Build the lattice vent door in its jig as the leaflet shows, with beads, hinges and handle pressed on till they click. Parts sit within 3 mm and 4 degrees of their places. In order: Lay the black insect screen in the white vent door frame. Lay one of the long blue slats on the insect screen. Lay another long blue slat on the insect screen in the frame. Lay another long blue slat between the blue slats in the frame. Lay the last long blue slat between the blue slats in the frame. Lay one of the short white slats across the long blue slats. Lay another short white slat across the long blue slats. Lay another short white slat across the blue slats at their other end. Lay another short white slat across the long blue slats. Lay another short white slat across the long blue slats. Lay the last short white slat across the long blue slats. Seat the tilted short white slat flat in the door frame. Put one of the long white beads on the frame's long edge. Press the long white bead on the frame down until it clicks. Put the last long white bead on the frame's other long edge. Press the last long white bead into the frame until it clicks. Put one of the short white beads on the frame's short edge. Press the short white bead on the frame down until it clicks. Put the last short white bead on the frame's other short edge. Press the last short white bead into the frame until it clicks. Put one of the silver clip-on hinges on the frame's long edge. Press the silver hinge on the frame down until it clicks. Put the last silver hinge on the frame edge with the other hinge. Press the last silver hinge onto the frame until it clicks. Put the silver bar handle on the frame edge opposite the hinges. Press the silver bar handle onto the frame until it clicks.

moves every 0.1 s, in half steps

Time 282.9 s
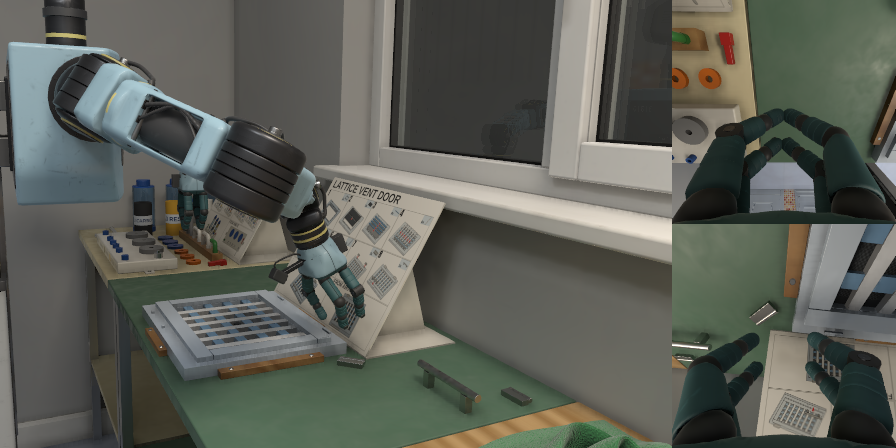C510 R507581507533594512443509582050t518466631i519533631m481533631r481467631e480514425 L418567630500600500546500411000t519506630i519493630m481491630r481504630e343497629

R515516457446440541500
R516516456449436546500
R515514457456438547500
R512512463464446543500 Li500504499
R509510471473456535500
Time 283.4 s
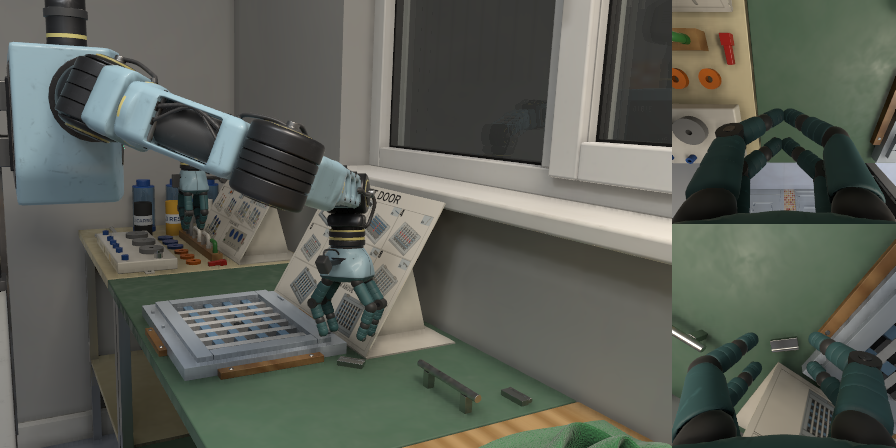C510 R510584497500599485410507543052t518466631i519534631m481534631r481466631e485513433 L418567630500600500546500411000t519506630i519493630m481491630r481504630e343497629

R504508480483470527500
R503504487489482517500
R501504493
R500504497
R500504497
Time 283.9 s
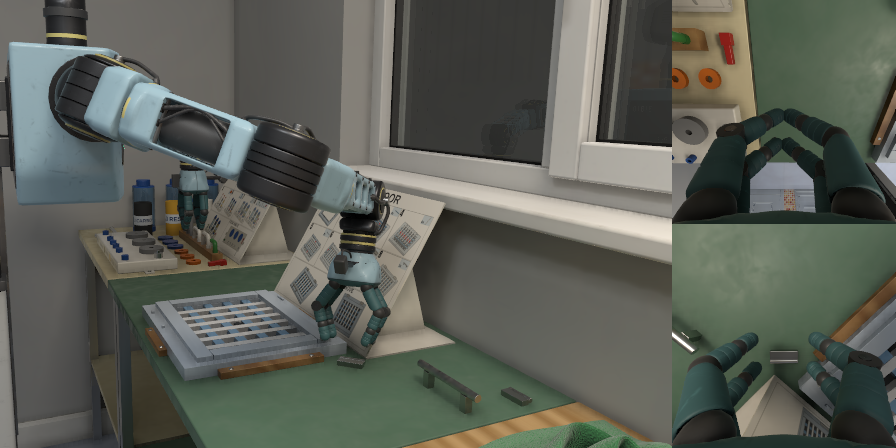C510 R510586495492597478405500532052t518466631i519534631m481534631r481466631e487514438 L418567630500600500546500411000t519506630i519493630m481491630r481504630e343497629

hold
hold
R498500499
Lr500497499
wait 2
R498516499500498500500
R497532500
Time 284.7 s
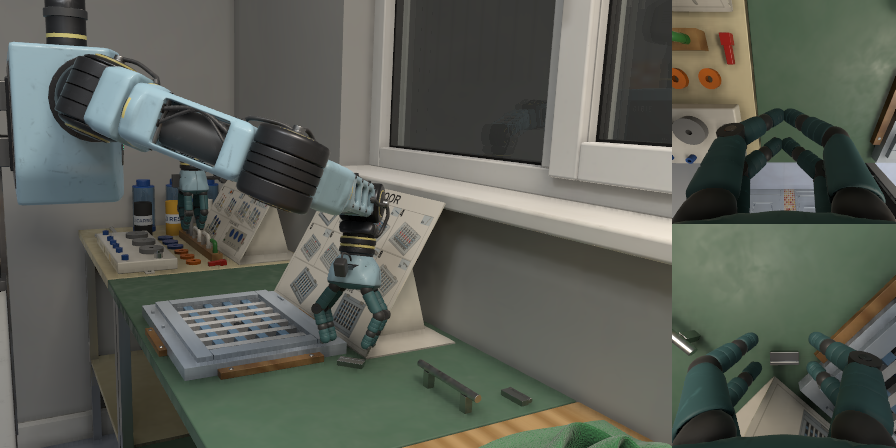C510 R510588495493597478405500532052t518466631i519534631m481534631r481466631e487514438 L418567630500600500546500411000t519506630i519493630m481491630r481504631e343497629

R498542499
R498544499
R498536499
R498528499
hold
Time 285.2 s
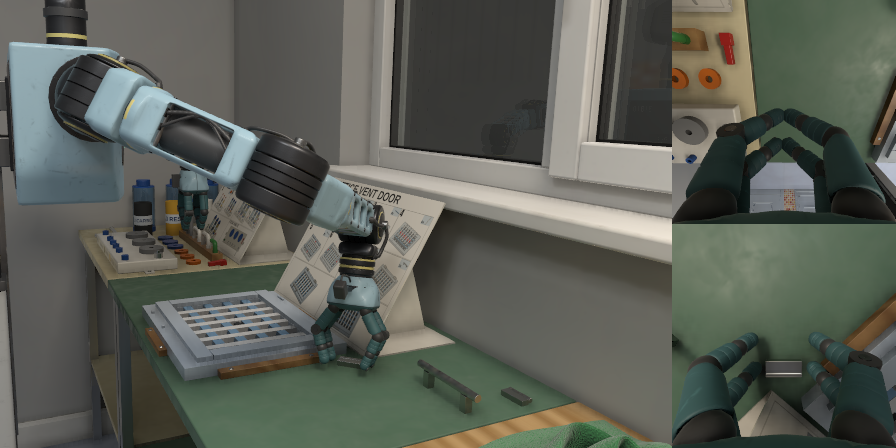C510 R510596495492597477405500532052t518466631i519534631m481534631r481466631e486518440 L418567630500600500546500411000t519506630i519493630m481491630r481504631e343497629

R498506499
hold
hold
Rt500505500i500495500m500495501r500505501
hold
Rt500505500i500495500m500495500r500505500 Li500503498
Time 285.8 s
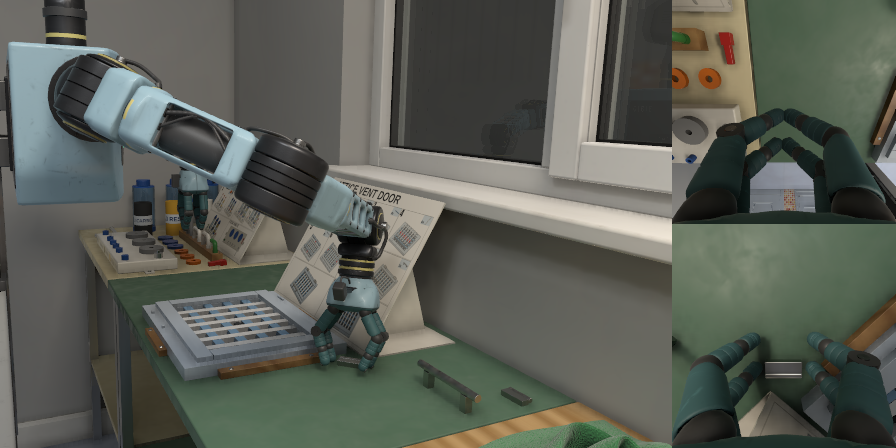C510 R510596495493597478405500532046t518469631i519531631m481532631r481467631e486518440 L418567630500600500546500411000t519506630i519493630m481491630r481504631e343497629

Rt500506500i500495500m500495500r500505500
Rt500506500i500495500m500495500r500506500
Rt500506500i500495500m500495500 Li500503499
Rt500506500i500495500m500495500r500506500
Rt500506500i500495500m500499500r500501500
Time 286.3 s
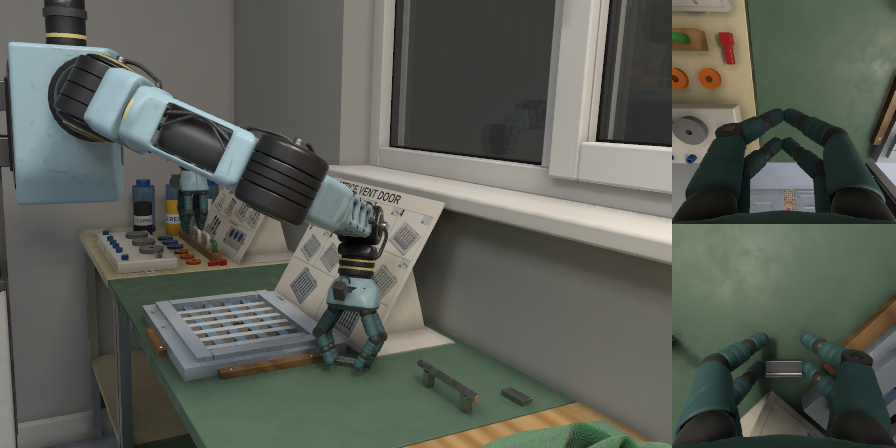C510 R510596495493597478405500532031t518477631i519524631m481529631r481471632e486518440 L418567630500600500546500411000t519506630i519493630m481491630r481504631e343497629

Rt500506500i500495500
Rt500506500i500495500
Rt500506500i500495500
Rt500506500i500495500
Rt500506500i500495500
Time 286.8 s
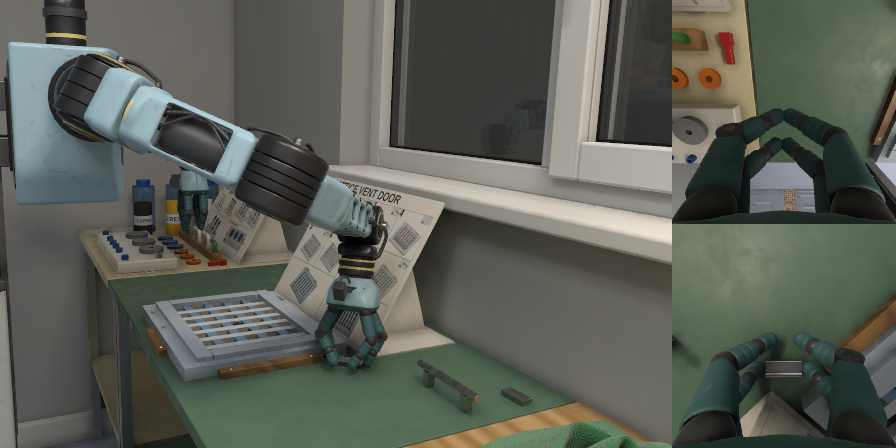C510 R510596495493597478405500532016t518486631i519518631m481529631r481471632e486518440 L418567630500600500546500411000t519506630i519493630m481491630r481504631e343497629

Rt500506500i500495500
Rt500506500i500495500
Rt500506500i500495500
Ri500495500
Ri500495500
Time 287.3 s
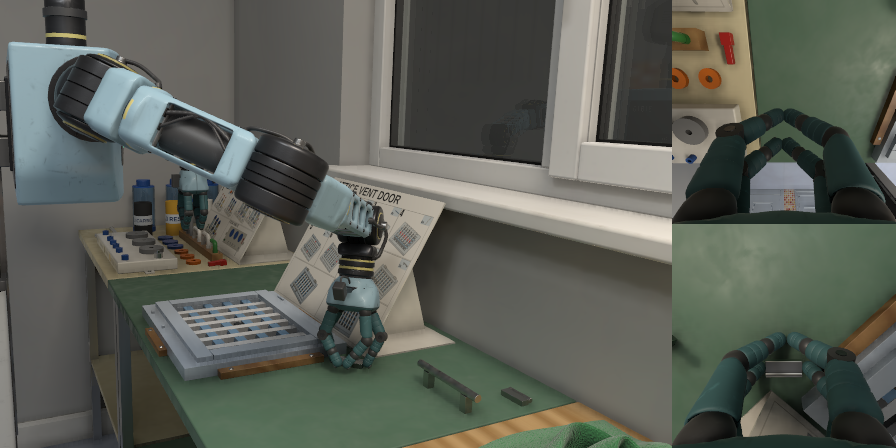C510 R510596495493597478405500532000t518495632i519510631m481529631r481471632e486518440 L418567630500600500546500411000t519506630i519493630m481491630r481504631e343497629

Ri500494500 Li500504499
Rt500503499i500497499m500497500r500503500
Rt500505498i500495497m500494499r500506499
hold
Rt500505498m500493499r500507499
Ri500494498m500494499
Ri500494498
hold
hold
Rt500503498i500495498
hold
hold
hold
hold
hold
hold
Rt500503499
Ri500496498
hold
Li500503498
hold
Rt500502498
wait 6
Ri500497498
Lm500504499
hold
hold
hold
hold
Lr500496498
hold
hold
Rt500502499
hold
hold
R500494497
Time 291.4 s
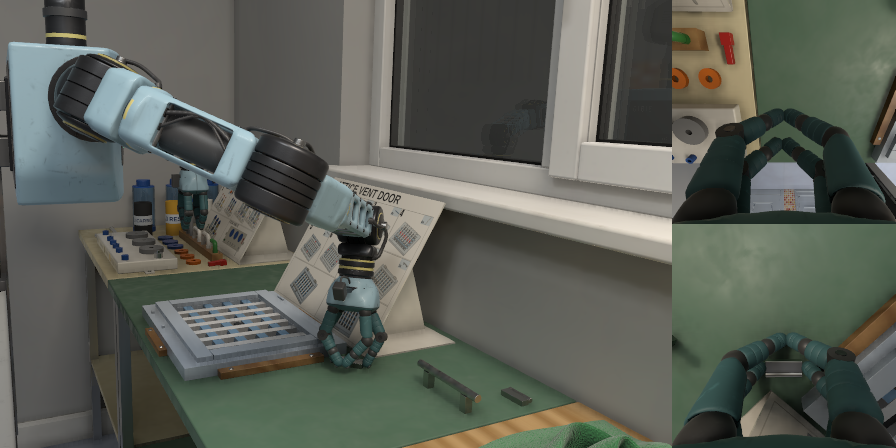C510 R510596495493597478405500532000t518496630i519509630m481528631r481471631e486518440 L418567630500600500546500411000t519506630i519493630m481491631r481504630e343497629

R500480497
R496462505502504501500
R493448515503512500500
R483448536503530500500e510486513 Lr500497498
R474460559504548501500i500497499e513494531 Lm500503498
